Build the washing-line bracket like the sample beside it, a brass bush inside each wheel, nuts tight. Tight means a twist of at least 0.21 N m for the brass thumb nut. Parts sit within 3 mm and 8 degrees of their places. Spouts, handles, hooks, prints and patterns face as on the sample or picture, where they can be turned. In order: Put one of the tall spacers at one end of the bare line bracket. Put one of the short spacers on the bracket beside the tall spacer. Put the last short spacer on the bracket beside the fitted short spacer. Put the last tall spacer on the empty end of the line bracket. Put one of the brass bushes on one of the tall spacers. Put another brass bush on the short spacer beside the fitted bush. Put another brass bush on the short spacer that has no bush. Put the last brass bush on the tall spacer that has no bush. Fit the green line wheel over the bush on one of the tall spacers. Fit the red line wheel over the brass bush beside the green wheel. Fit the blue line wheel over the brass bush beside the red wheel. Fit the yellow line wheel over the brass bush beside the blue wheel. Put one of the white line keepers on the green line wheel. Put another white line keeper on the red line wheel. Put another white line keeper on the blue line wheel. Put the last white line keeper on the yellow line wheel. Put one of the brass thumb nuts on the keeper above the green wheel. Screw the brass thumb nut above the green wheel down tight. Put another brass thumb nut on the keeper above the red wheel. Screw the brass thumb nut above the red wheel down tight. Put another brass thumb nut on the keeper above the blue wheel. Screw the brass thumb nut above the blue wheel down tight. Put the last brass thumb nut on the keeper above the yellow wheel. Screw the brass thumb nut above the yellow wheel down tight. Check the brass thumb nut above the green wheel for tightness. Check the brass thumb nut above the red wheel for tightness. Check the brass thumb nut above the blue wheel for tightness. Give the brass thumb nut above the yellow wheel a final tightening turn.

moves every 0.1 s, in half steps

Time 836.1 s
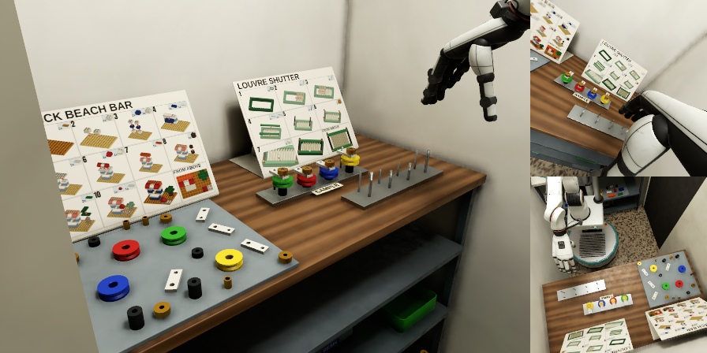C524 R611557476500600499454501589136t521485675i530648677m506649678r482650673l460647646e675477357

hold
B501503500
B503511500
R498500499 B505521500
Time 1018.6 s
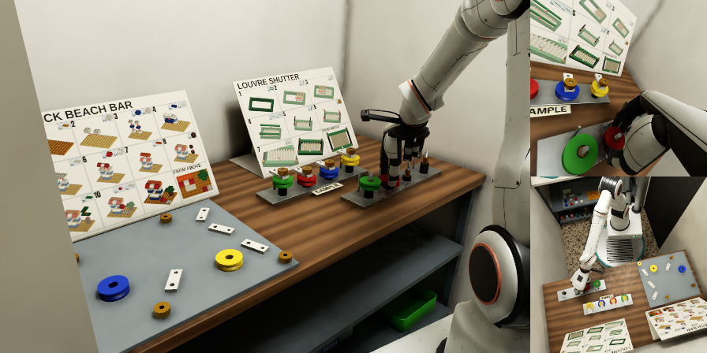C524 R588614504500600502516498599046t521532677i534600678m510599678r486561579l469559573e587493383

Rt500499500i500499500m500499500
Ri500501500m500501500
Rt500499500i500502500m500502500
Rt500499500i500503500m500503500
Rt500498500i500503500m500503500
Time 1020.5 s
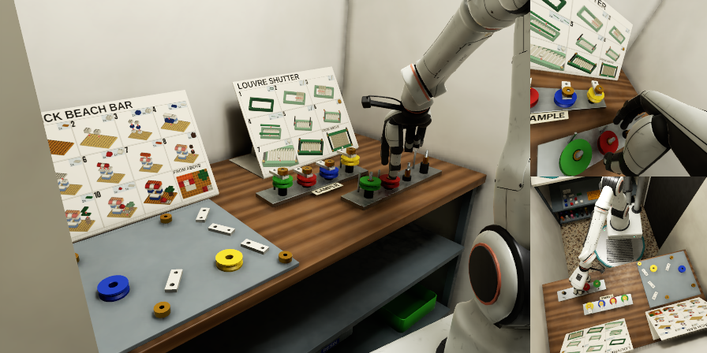C524 R588603504500600502516498599063t521524677i534609678m509609678r486557594l470556584e587491377

R449438463500488500500
R423466445498484499500
R415488439498482499500
R410498437499480502500
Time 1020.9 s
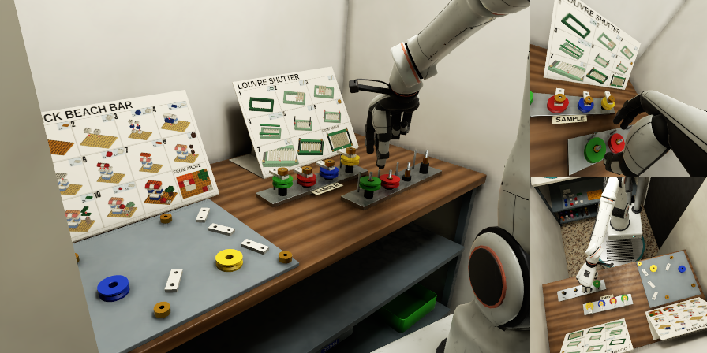C524 R573594494501600502505498600064t521524677i534609678m509609678r486557594l470555584e585489365

R411502438499482502500
R410502437497482501500
R408502436497480501500
R408500436497480501500
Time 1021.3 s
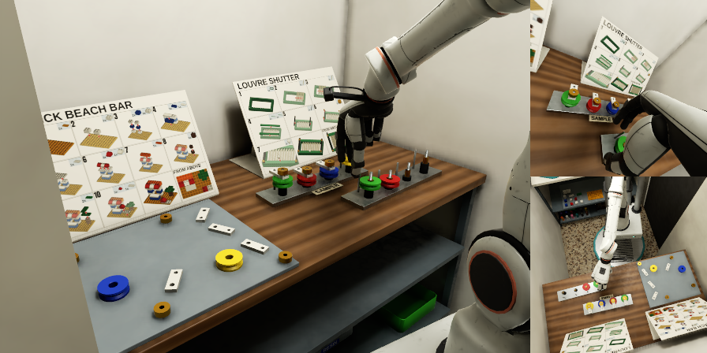C524 R554594481501600503490497600064t521524677i534609678m509609678r486557594l470555584e586488355

R410500437497482503500
R410502437497482503500
R411502438497482503500
R410502437497482503500
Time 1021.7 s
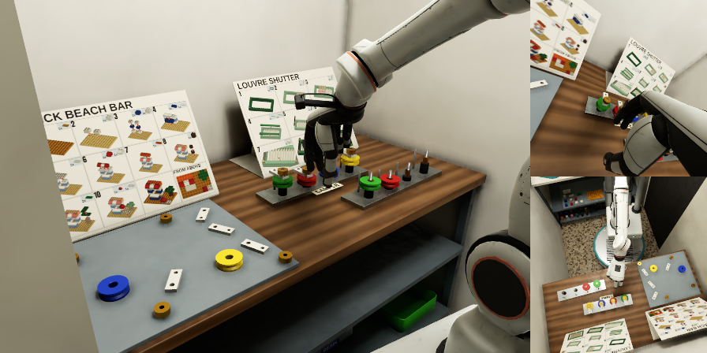C524 R534594467501600502477498597064t521524677i534609678m509609678r486557594l470555584e588488350

R408502436497482501500
R410502437497482501500
R410502437498480504500
R408502434498480504500
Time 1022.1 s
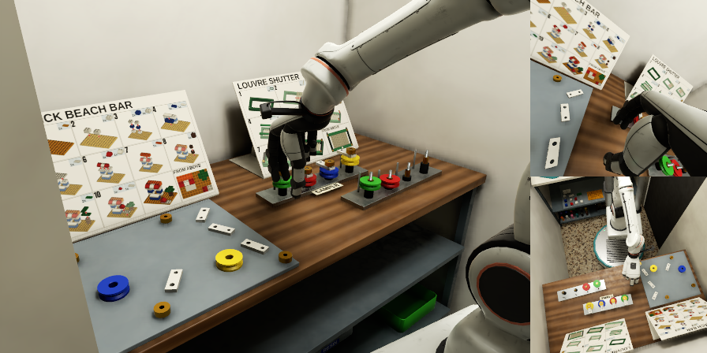C524 R514594454501600502464498593064t521524677i534609678m509609678r486557594l470555584e589488349

R410500435497482503500
R410500437497482503500
R410502437497480501500
R411502438497480501500
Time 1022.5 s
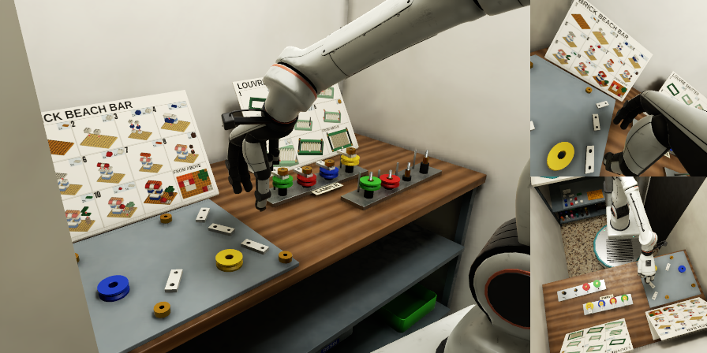C524 R495594440501600502452499588064t521524677i534609678m509609678r486557594l470555584e588488352

R410500437497482503500
R410500437498482504500
R410500437499480502500
R410502435497480501500
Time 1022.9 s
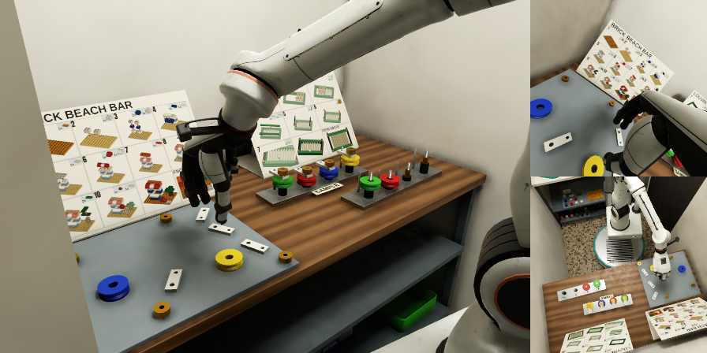C524 R475594426501600502440499580064t521524677i534609678m509609678r486557594l470555584e581488356

R411502438497482503500
R411506438498482504500
R411510438499482502500
R413518439497482501500
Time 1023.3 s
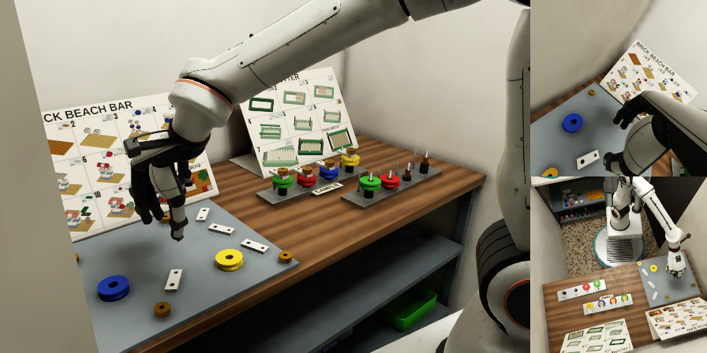C524 R456595413501600501430500571064t521524677i534609678m509609678r486557594l470555584e571490359

R413526439497480503500
R422540444498482504500
R437558455498488504500
R456564470498494504500
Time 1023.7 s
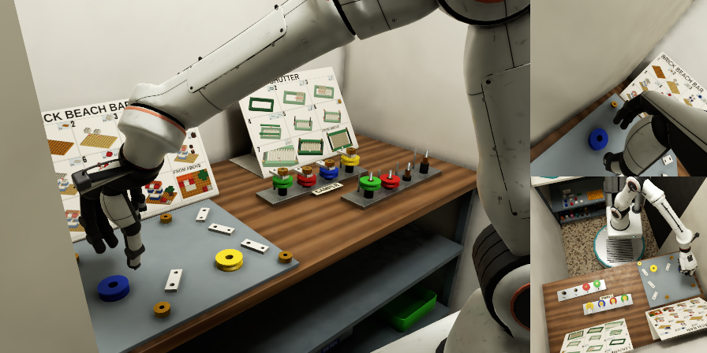C524 R439604401501600500422501562064t521524677i534609678m509609678r486557594l470555584e557493361

R480554485
R495532496
R501514498
hold
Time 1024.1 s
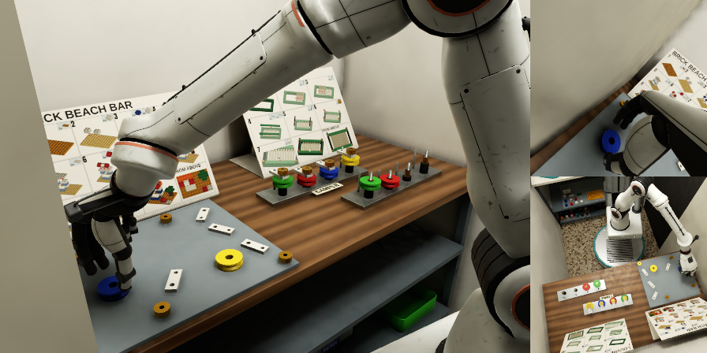C524 R436612399500600500421500562064t521524677i534609678m509609678r486557594l470555584e552495361

hold
hold
R502498501
R502500501
R502506501
